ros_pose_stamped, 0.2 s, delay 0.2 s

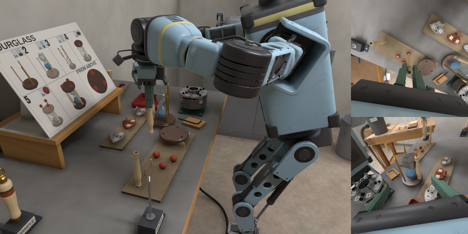R 514 17 131, -51 72 -47, 81 58 0, 110. L 420 374 214, 1 0 -100, 15 -99 0, 15. Base. Camera 198 1089 559, 17 -87 -47, -98 -20 1
right_pose: {position: {x: 0.5145, y: 0.0172, z: 0.1311}, orientation: {x: -0.394, y: -0.763, z: -0.235, w: 0.456}}
right_gripper: {position: 0.1097}
left_pose: {position: {x: 0.4199, y: 0.3738, z: 0.2140}, orientation: {x: -0.997, y: -0.076, z: -0.005, w: 0.001}}
left_gripper: {position: 0.0154}
base: {forward: 0.0000, left: 0.0000, turn_left: 0.000}

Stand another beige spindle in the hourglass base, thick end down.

right_pose: {position: {x: 0.5142, y: 0.0172, z: 0.1308}, orientation: {x: -0.394, y: -0.763, z: -0.235, w: 0.456}}
left_pose: {position: {x: 0.4262, y: 0.2762, z: 0.2501}, orientation: {x: -0.993, y: 0.117, z: -0.003, w: 0.000}}
left_gripper: {position: 0.0084}
base: {forward: 0.0000, left: -0.0002, turn_left: 0.000}
